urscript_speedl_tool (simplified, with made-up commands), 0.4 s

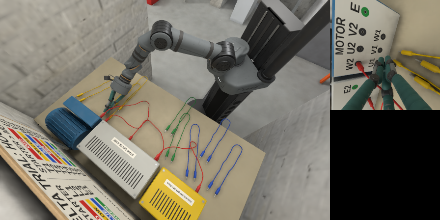R -311 762 372, -55 57 -61, -45 41 79, 5. Base. Camera 831, 2 90 45, 100 -3 0

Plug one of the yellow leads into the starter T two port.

speedl(in_tool([-0.052, -0.008, 0.033, 0.01, -0.01, 0.00]), a=5)
rq_move(195)
set_base([0.000, 0.000, 0.000])
